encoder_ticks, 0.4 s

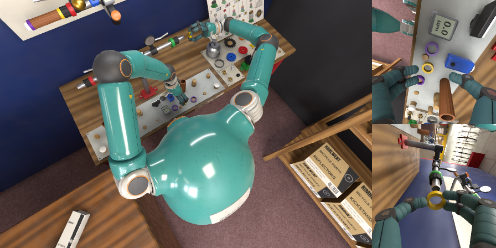R joints 81 79 -88 63 21 81 53, 567 -310 178, 21 98 1, -21 4 98, 25, tips 0 -20 129, 12 23 130, -12 23 131. L joints 154 16 -127 107 -27 27 80, 341 -102 61, -5 -17 -98, 97 24 -9, 55, tips 0 36 134, 12 -35 135, -12 -36 135. Torso joints 441. Base. Camera -67 134 932, 28 -21 -94, -54 -84 3
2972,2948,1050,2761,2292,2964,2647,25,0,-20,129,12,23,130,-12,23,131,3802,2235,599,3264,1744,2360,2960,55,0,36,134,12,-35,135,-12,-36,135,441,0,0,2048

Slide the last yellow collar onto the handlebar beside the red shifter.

2972,2948,1050,2763,2292,2962,2647,11,0,-7,122,12,11,124,-12,11,125,3847,2116,615,3211,1748,2388,3001,55,0,36,134,12,-35,135,-12,-35,135,441,0,0,2048
